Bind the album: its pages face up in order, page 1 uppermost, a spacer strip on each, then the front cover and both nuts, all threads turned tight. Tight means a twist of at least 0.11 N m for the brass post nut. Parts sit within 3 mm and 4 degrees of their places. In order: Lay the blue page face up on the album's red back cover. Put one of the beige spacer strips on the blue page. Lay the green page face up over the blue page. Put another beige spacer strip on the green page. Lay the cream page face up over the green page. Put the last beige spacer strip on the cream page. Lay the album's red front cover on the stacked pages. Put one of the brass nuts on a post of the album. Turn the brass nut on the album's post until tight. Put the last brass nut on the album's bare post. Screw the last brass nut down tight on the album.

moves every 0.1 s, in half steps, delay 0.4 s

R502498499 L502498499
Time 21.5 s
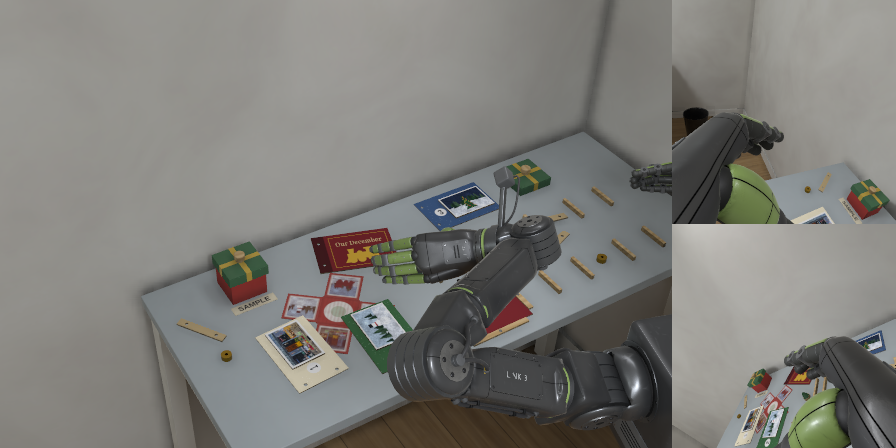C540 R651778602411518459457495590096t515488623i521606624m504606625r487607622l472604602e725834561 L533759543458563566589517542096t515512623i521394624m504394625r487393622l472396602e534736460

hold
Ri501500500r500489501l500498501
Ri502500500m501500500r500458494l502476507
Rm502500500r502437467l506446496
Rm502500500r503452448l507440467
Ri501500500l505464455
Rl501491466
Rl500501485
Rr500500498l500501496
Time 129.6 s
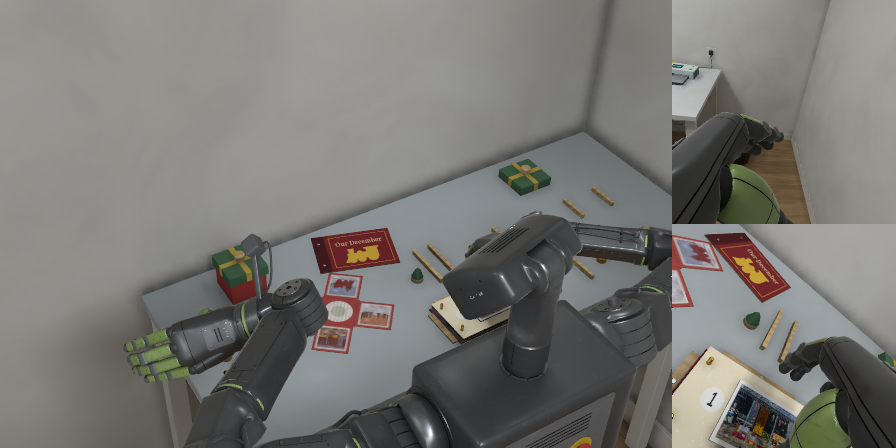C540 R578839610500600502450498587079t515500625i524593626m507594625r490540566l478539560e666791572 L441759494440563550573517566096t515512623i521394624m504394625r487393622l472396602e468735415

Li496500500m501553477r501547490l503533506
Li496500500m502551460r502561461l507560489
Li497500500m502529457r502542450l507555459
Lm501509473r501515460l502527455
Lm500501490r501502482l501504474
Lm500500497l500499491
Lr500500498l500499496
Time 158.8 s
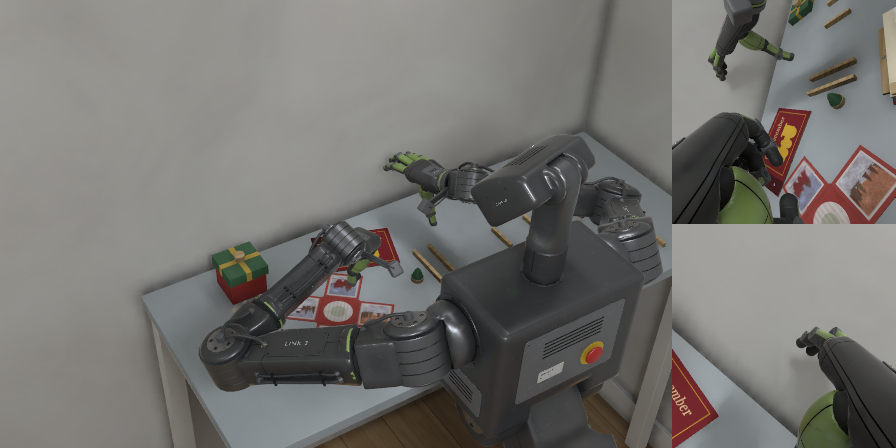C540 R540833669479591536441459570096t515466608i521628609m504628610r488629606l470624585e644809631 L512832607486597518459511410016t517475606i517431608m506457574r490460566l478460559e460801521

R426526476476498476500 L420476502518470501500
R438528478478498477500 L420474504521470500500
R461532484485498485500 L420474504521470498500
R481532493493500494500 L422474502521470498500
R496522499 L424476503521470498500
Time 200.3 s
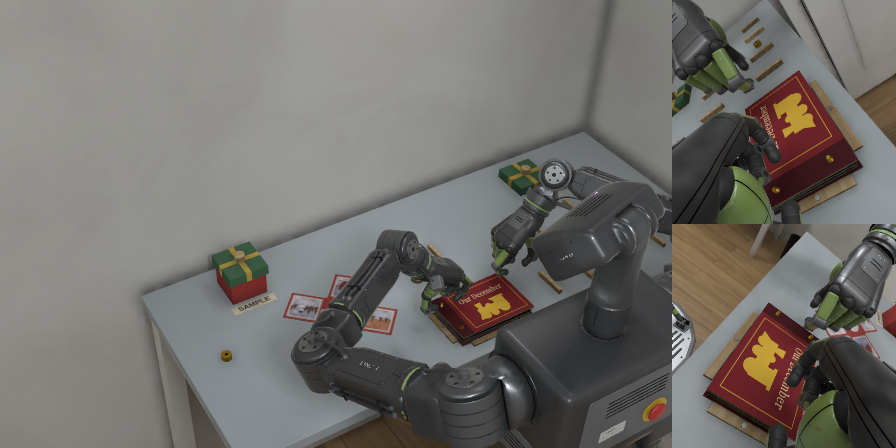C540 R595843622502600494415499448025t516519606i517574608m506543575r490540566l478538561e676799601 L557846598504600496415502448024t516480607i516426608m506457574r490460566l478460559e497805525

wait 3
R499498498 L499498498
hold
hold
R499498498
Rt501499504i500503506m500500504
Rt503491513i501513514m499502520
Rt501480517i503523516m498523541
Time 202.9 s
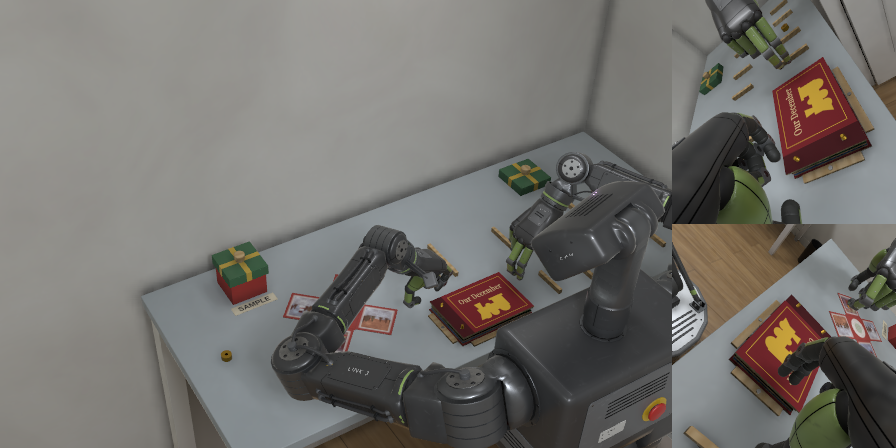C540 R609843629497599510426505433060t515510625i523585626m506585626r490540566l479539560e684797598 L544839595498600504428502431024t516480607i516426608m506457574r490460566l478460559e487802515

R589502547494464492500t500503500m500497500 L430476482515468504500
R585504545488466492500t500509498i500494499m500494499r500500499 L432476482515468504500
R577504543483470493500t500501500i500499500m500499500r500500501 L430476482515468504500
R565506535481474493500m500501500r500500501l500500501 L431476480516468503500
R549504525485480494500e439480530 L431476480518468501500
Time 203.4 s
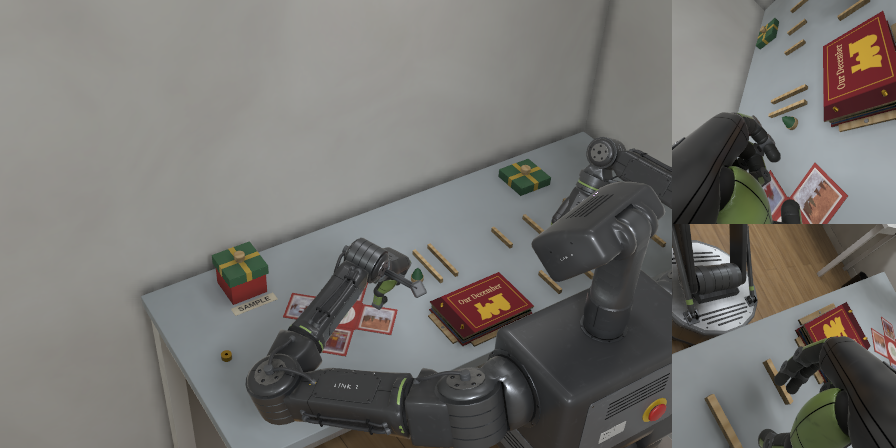C540 R631844640496599515448511415043t515518625i523576626m506576625r490540566l479539559e687794597 L527834592490599514450507414024t516480607i516426608m506457574r490460566l478460559e480799502

R525500514493488496500e461476518 L433476481518468501500
Re483490508 L433476481518468501500
L433476481518470501500
L430476482519470499500
R501498498 L430476482521470498500
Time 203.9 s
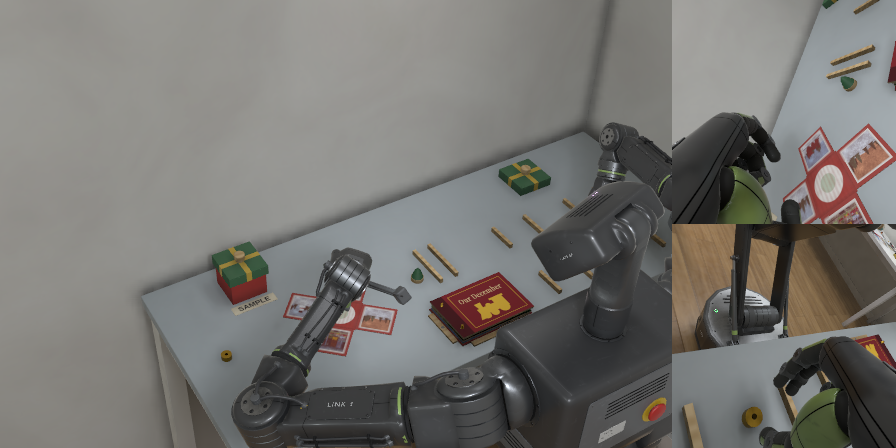C540 R649846650499600500470500405040t515520625i523574626m506574625r490540566l478539560e673791605 L506827588481595526481523405024t516480607i516426608m506457574r490460566l478460559e476798484

L432478482521470498500
L432478482520470497500
L432478482520470497500
L435478481521472498500e502494471
L442480483520476497500
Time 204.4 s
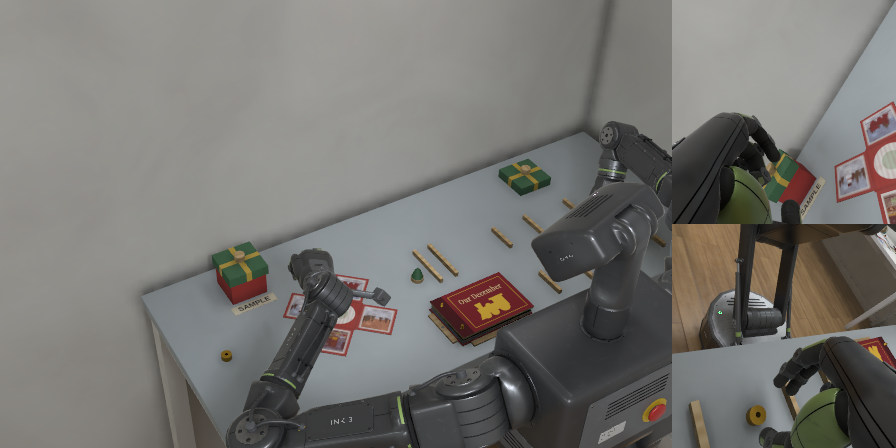C540 R649846650500600500471500404040t515519625i523574626m506574625r490540566l478539560e672791605 L487821584473589537508541409024t516480607i516426608m506457574r490460566l478460559e475798472

L460484488513484498500
L477492493509490498500
L490494497
hold
L501498498
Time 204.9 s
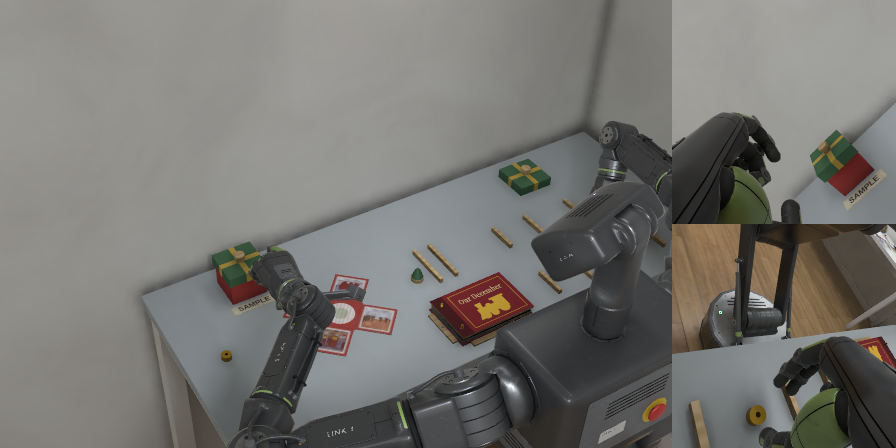C540 R649846650500600500471500404040t515519625i523574626m506574625r490540566l478539560e672791605 L471815580466583545529555421024t516480607i516426608m506457574r490460566l478460559e476797465

hold
R499500498
R501512498
R501526498
R501534496
R501534498
R501520498500500500500
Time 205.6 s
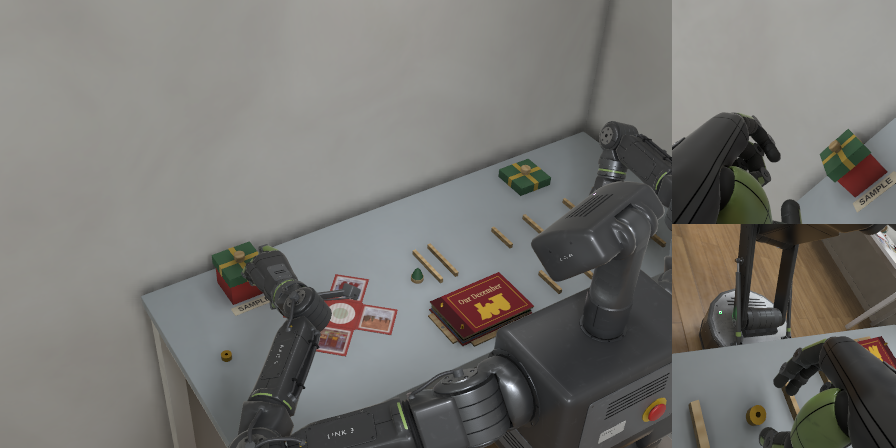C540 R649847650500600500471500404040t515519625i523574626m506574625r490540566l478539560e672791605 L469815580465582546531556423024t516480607i516426608m506457574r490460566l478460559e476797464

hold
hold
hold
hold
R501500498
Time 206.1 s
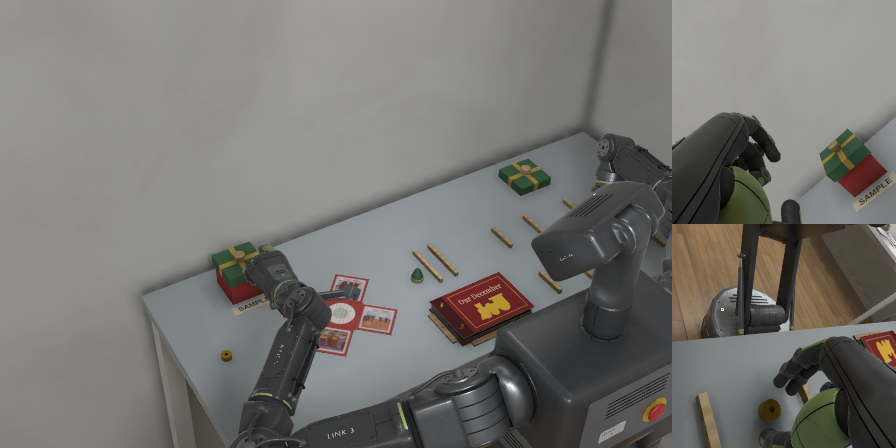C540 R649854650500600500471500404040t515519625i523574626m506574625r490540566l478539560e670794605 L469815580465582546531556423024t516480607i516426608m506457574r490460566l478460559e476797464

R501504498
R501508498
R501510498
R501510498
R501508498
R501504498
R501504496
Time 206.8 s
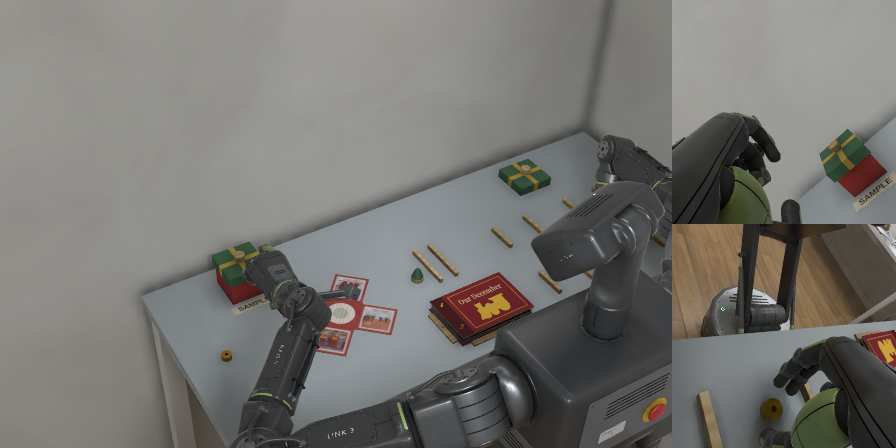C540 R649855650500600500471500404040t515519625i523574626m506574625r490540566l478539560e669795605 L469815580465582546531556423024t516480607i516426608m506457574r490460566l478460559e476797464

R501504496
R501498498
hold
hold
hold
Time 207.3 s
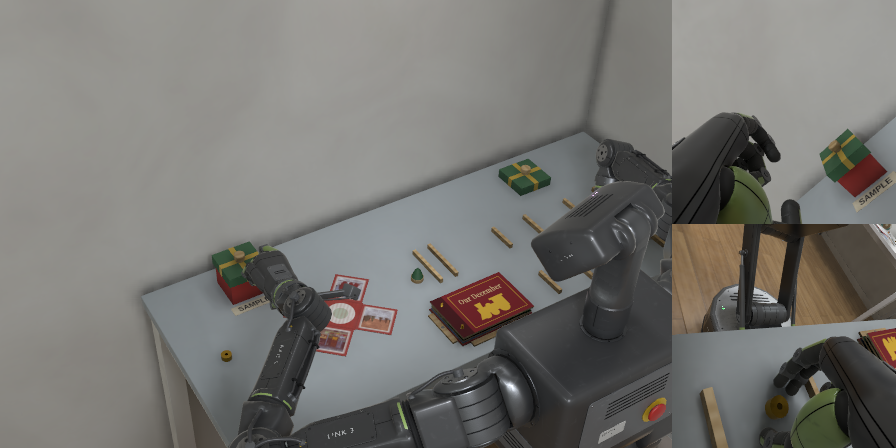C540 R649858650500600500471500404040t515519625i523574626m506574625r490540566l478539560e669796605 L469815580465582546531556423024t516480607i516426608m506457574r490460566l478460559e476797464

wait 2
Rt500504500i500496500m500497500
Rt500505500i500495500m500495500
Rt500506500i500495500m500495500
Rt500505500i500495500m500495500
Rt500505500i500495500m500495500
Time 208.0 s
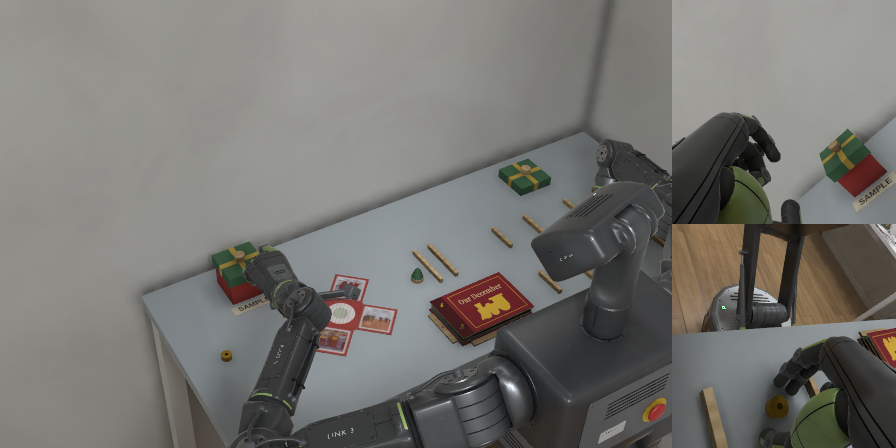C540 R649858650500600500471500404039t515520625i523573626m506574625r490540566l478539560e668796605 L469815580465582546531556423024t516480607i516426608m506457574r490460566l478460559e476797464

Rt500505500i500494500m500495500
Rt500506500i500494500m500495500
Rt500506500i500494500m500495500
Rt500506500i500494500m500495500
Rt500502499i500499499m500495500
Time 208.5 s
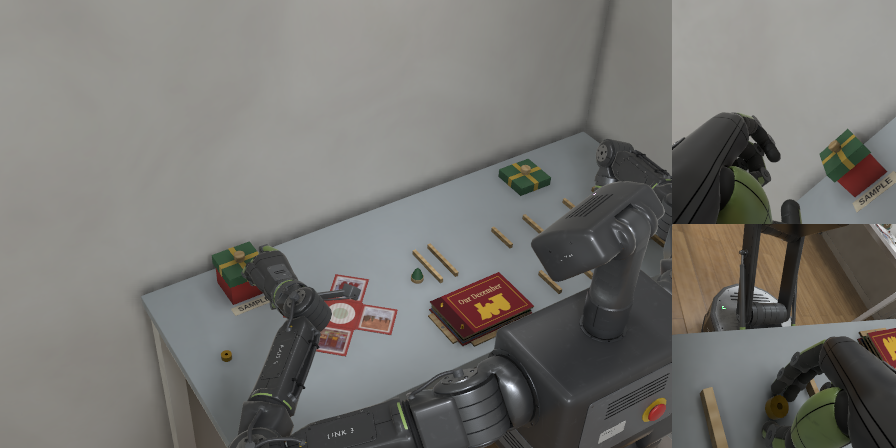C540 R649858650500600500471500404023t515527625i523564626m506565625r490540566l478539560e668796605 L469815580465582546531556423024t516480607i516426608m506457574r490460566l478460559e476797464

Rt500506498i500497499m500499499
Rt500511497i499495498m500497498r500501498l501501498
Rt501517495i499493498m500495497r500500497l501500497
Rt501517495i499493497m500493497r500500497l501500497
Rt502516495r500500497l501500497
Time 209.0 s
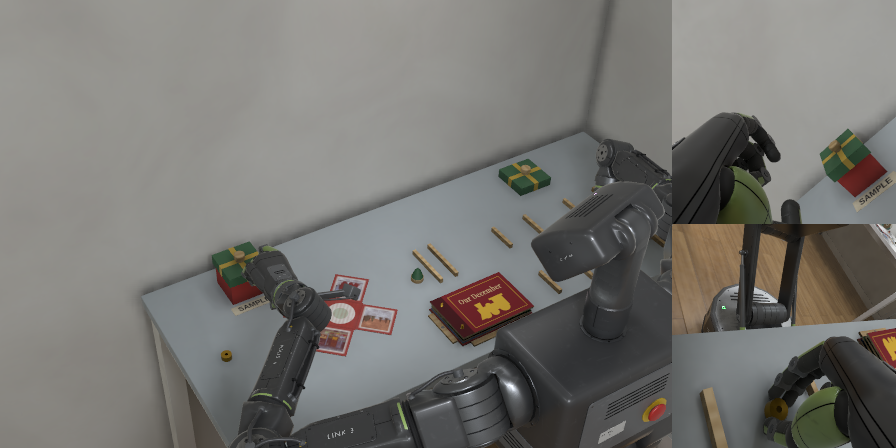C540 R649858650500600500471500404016t515529625i524560626m506560626r490540566l478539560e668796605 L469815580465582546531556423024t516480607i516426608m506457574r490460566l478460559e476797464

Rr500500497
Rm499493497r500500497l500500498
Rt502515496r500500497l500500498
hold
Rr500501497l500501498
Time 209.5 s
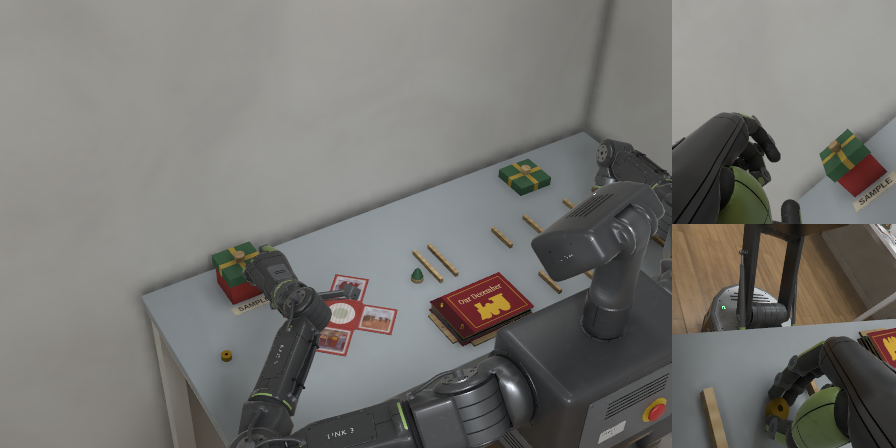C540 R649858650500600500471500404013t515532624i524559625m507561625r490540562l479539556e668796605 L469815580465582546531556423024t516480607i516426608m506457574r490460566l478460559e476797464

R501494498
R501490498
R501484498i498493498r499501499l500501499
R501476498
R501464498
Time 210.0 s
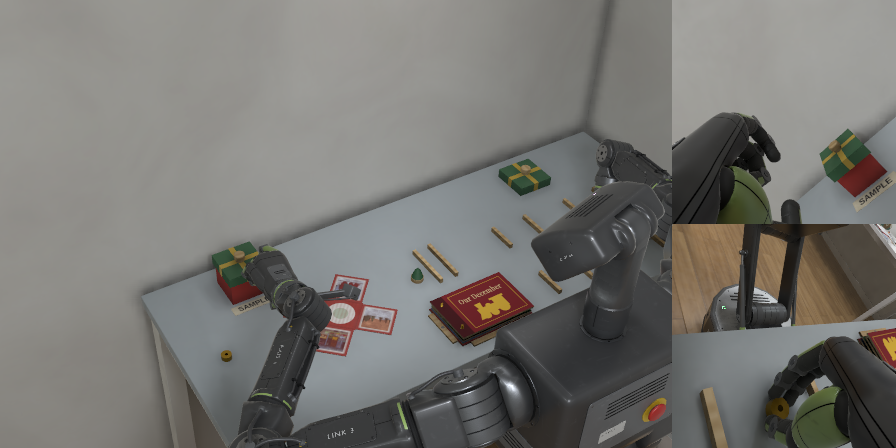C540 R649858650500600500471500404013t515532625i524559625m506561625r491541558l479540553e668796605 L469815580465582546531556423024t516480607i516426608m506457574r490460566l478460559e476797464

R499452496r500501499l500501499
R473454486500506500500
R439464472500512500500
R417480461498516499500
R408492459500518500500
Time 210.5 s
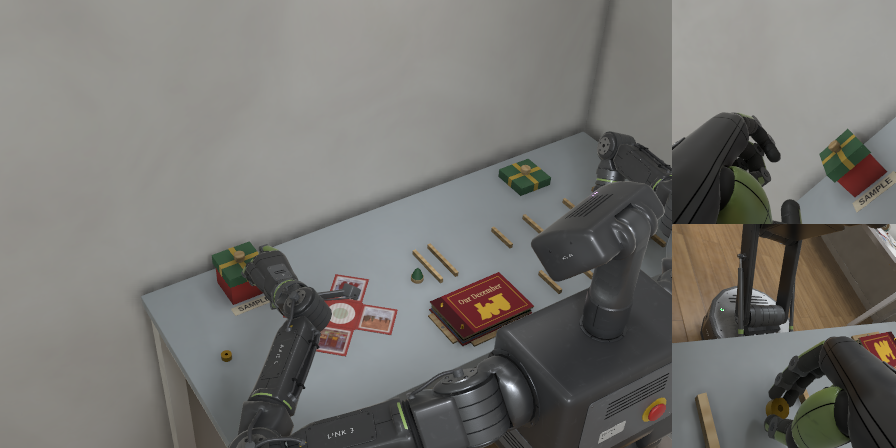C540 R649852650500600500471500404013t515532625i523559625m506561625r490542557l478541552e670794605 L469815580465582546531556423024t516480607i516426608m506457574r490460566l478460559e476797464

R402498457500518500500e499508498
R404498458499518502500e491508502
R404498458499518502500e484508504
R404498458500518500500
R402498457500518500500
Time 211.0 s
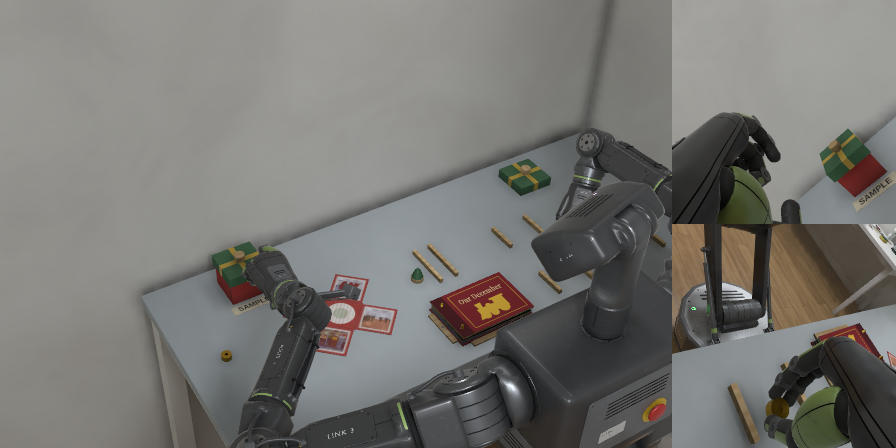C540 R627846641501600500457500410013t515532625i523559625m506561625r490542556l478542551e674794603 L469815580465582546531556423024t516480607i516426608m506457574r490460566l478460559e476797464

R404498458499518502500
R404498458501518502500
R404498458502518501500e462508508
R405498456500520500500e458506509
R404498458499520502500e452508507
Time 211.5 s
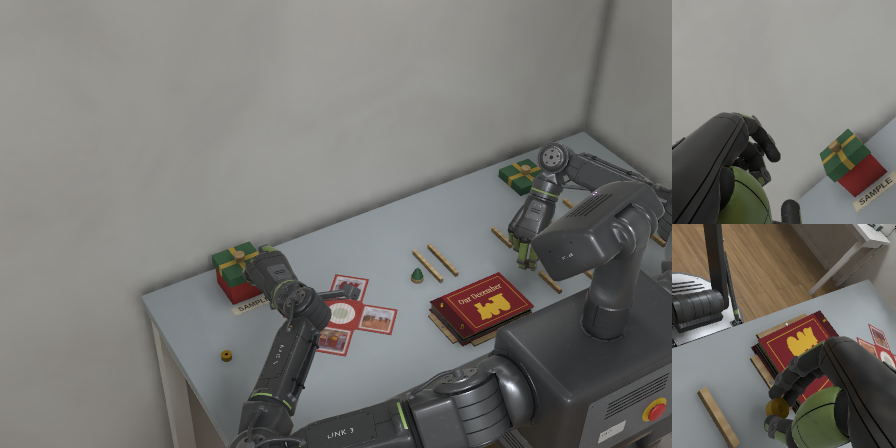C540 R601846629501600499443500418013t515532625i523559625m506561625r490542556l478542551e668797605 L469815580465582546531556423024t516480607i516426608m506457574r490460566l478460559e476797464

R406498458499518502500e448506506
R406498458502518501500e443508504
R406498456502518501500e441508502
R406498458499518502500e435506500
R423502465499514502500
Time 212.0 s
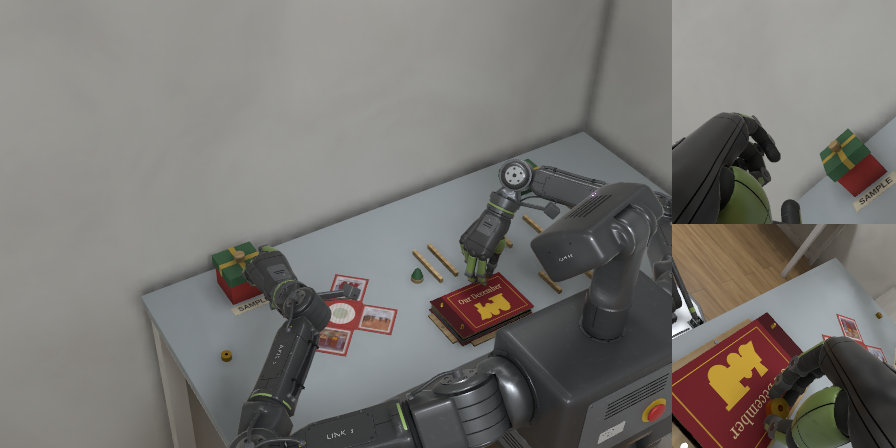C540 R577846619500600499430500428013t515532625i523559625m506561625r490542556l478542551e659799606 L469815580465582546531556423024t516480607i516426608m506457574r490460566l478460559e476797464

R445508474502510501500
R471506485502506501500
R491502495
R502498501499502502500
hold
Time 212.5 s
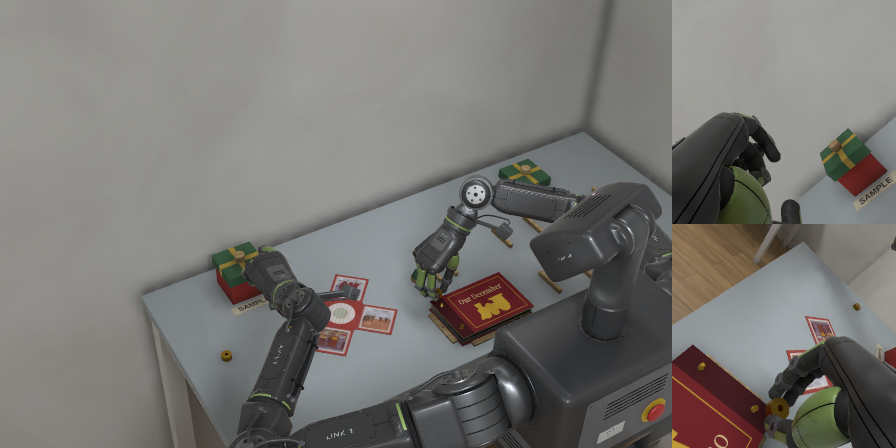C540 R553846609500600499421500439013t515532625i523559625m506561625r490542556l478542551e643801606 L469815580465582546531556423024t516480607i516426608m506457574r490460566l478460559e476797464

R504498499
R513500498
R524502497
R530504496
R530504496
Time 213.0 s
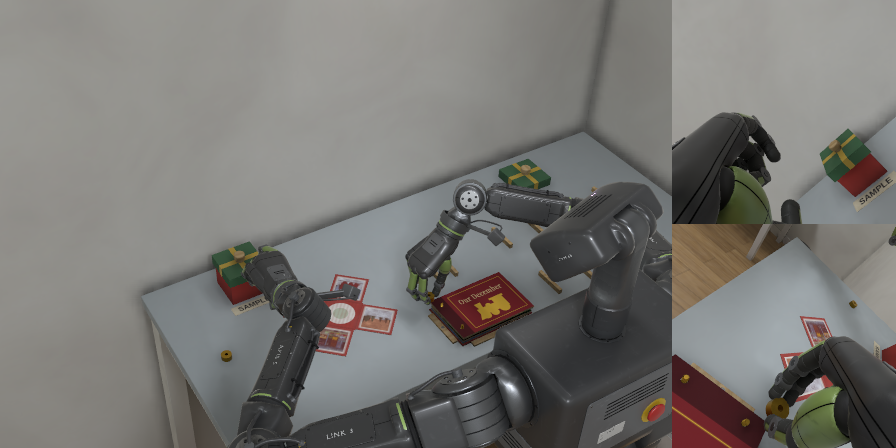C540 R550847608500600499419500441013t515532625i523559625m506561625r490542556l478542551e640802606 L469815580465582546531556423024t516480607i516426608m506457574r490460566l478460559e476797464

R524502497
R513500498
R507500498
hold
hold
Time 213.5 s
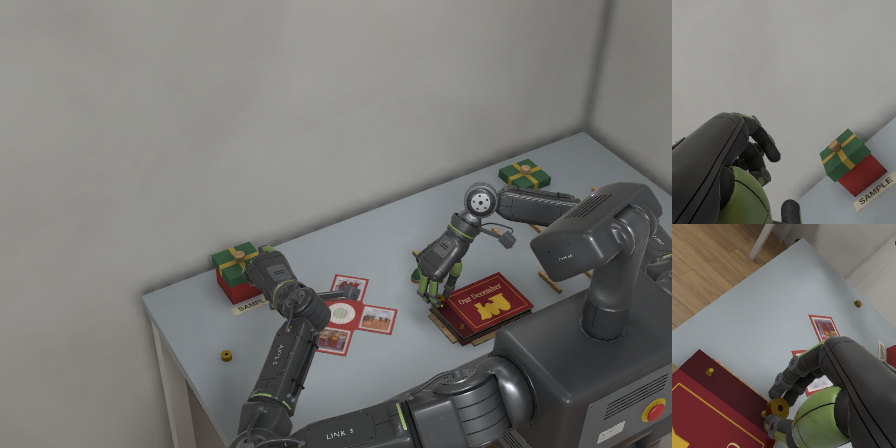C540 R556848607500600500419500441013t515532625i523559625m506561625r490542556l478542551e646803606 L469815580465582546531556423024t516480607i516426608m506457574r490460566l478460559e476797464

hold
hold
R502498501
R504498501
hold
Rm500492497r500501500
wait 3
